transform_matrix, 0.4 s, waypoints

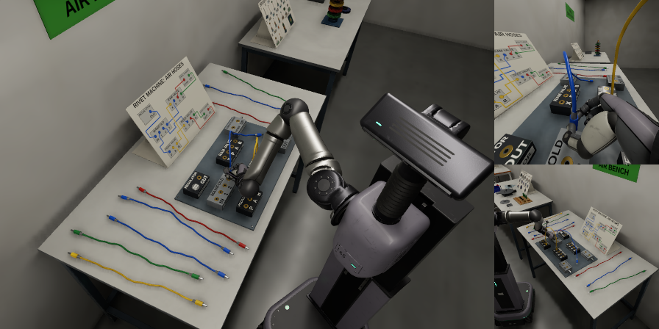R 140 -556 89, 32 -70 -64, -92 -40 -2, 2, tips 17 28 91, 15 48 92, 5 38 53, -9 36 47. Base. Camera 606 153 1118, -40 -51 -76, -81 58 4
matrix: 0.239 -0.918 0.318 0.140 -0.595 -0.397 -0.699 -0.556 0.767 -0.022 -0.641 0.089; gripper: 0.002; thumb: 0.017 0.028 0.091; index: 0.015 0.048 0.092; middle: 0.005 0.038 0.053; ring: -0.009 0.036 0.047
base: 0.000 0.000 0.000

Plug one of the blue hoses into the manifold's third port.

matrix: 0.215 -0.917 0.335 0.144 -0.585 -0.396 -0.708 -0.561 0.782 -0.043 -0.622 0.073; gripper: 0.000; thumb: 0.020 0.053 0.071; index: 0.021 0.024 0.070; ring: -0.009 0.037 0.047
